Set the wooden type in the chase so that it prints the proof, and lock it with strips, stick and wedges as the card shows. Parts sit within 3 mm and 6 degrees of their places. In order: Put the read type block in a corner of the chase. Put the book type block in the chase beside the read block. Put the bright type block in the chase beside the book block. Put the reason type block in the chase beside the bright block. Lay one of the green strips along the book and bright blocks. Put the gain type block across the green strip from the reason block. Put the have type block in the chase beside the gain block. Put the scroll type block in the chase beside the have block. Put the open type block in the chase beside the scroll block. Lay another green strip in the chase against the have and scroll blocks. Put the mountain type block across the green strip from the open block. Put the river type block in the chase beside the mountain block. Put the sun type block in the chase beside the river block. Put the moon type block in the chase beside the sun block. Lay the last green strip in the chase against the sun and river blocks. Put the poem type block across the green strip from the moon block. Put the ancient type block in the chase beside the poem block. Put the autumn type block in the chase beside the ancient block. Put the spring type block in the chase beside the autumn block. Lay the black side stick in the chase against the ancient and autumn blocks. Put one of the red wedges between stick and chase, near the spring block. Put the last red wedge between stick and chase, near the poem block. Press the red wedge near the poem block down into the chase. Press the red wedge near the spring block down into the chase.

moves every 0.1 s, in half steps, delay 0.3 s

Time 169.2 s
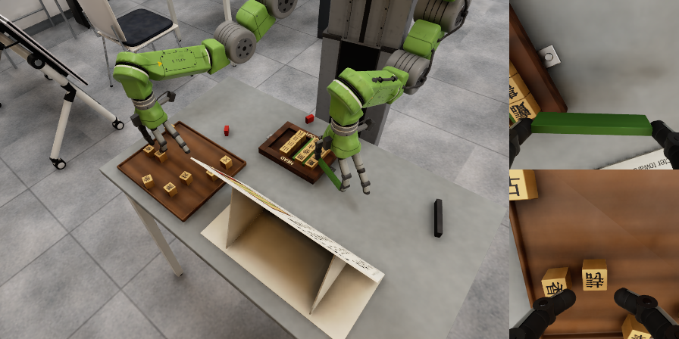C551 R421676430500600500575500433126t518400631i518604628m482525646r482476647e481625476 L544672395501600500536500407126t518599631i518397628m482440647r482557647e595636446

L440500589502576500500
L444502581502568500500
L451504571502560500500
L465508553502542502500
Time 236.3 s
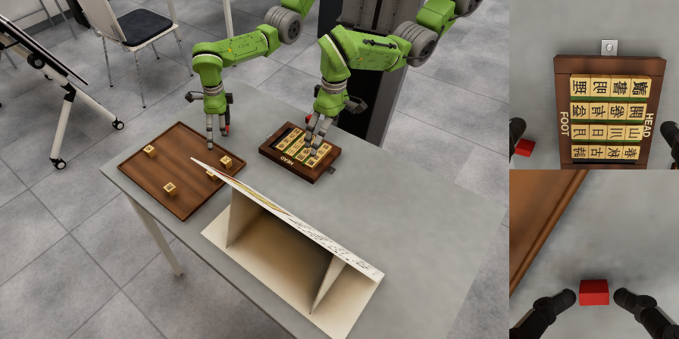C551 R463686453500600500507500600126t518401631i518604628m482524647r482476647e517631508 L548662416501600499435499424126t518599631i518397628m482432647r482567646e604625462

L557488469
L538492481500500500500
L520496492
L506498498
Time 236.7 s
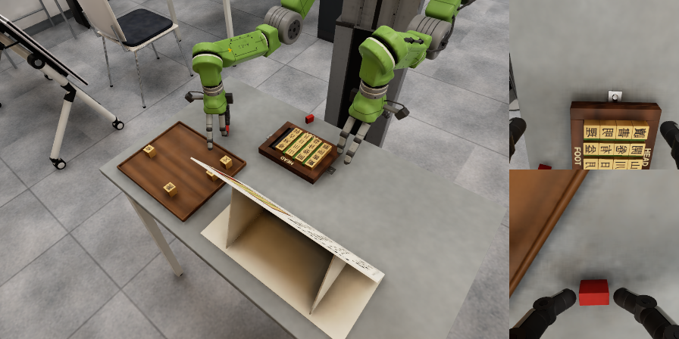C551 R463686453500600500507500600126t518401631i518604628m482524647r482476647e517631508 L563658407500600500435500424126t518599631i518397628m482432647r482567646e609622463

hold
hold
Le502470504
Le502470504
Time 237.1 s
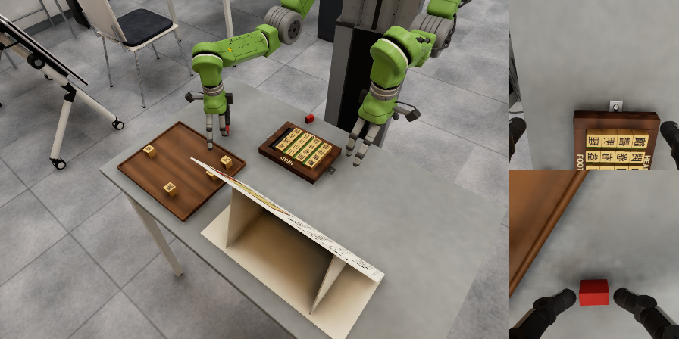C551 R463686453500600500507500600126t518401631i518604628m482524647r482476647e517631508 L567658405499600500435500424126t518599631i518397628m482432647r482567646e611621463

Le502470504
R502498502 Le502470504
Le502470504
R502498502 Le502470504
Le502470504
Le502470504
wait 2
Rt500505504m500496500r500505500
Rt500500501
Rt500499499m500496500r500505500
Rt500496496m500495500r500505499
Rt500495495m500495500
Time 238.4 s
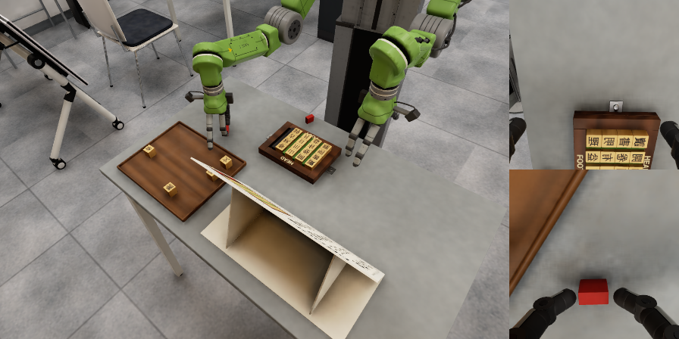C551 R463686453500600500507500600126t518403633i518604628m482523647r482478647e517631508 L567658405500600500435500424126t518599631i518397628m482432647r482567646e611621463

Rt500498498r500506499
Rt500501501m500495500
Rm500495499
Rm500494499
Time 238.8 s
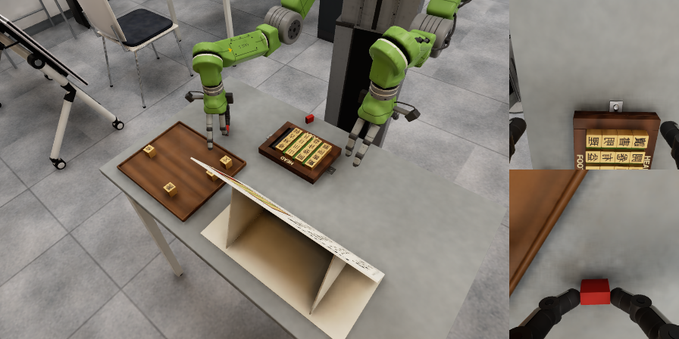C551 R463686453500600500507500600126t518398629i518604628m482520647r482481647e517631508 L567658405500600500435500424126t518599631i518397628m482432647r482567646e611621463

Rm500492498r500506499
Rr500507498
hold
R502498502
R502490500
